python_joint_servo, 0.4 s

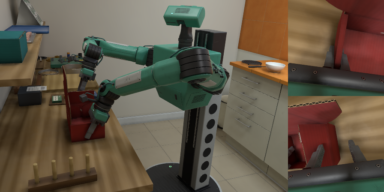R joints 100 39 -88 114 -101 81 -91, 589 -108 120, 40 13 -91, -17 -96 -21, 59. L joints 116 33 -125 110 76 -53 72, 635 138 25, 46 -8 -89, -17 -99 0, 9. Torso joints 524. Base. Camera 916 1039 538, -48 -80 -34, -86 50 4
right.servo_j([1.744, 0.680, -1.542, 1.984, -1.761, 1.408, -1.596])
right.gripper.move(0.059)
left.servo_j([2.025, 0.578, -2.185, 1.914, 1.325, -0.917, 1.257])
left.gripper.move(0.009)
torso.move(0.524)
base.move(0.000, 0.000, 0.000)

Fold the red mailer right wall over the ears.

right.servo_j([1.742, 0.511, -1.629, 1.897, -1.807, 1.518, -1.574])
right.gripper.move(0.070)
left.servo_j([2.021, 0.575, -2.186, 1.911, 1.324, -0.914, 1.259])
left.gripper.move(0.000)
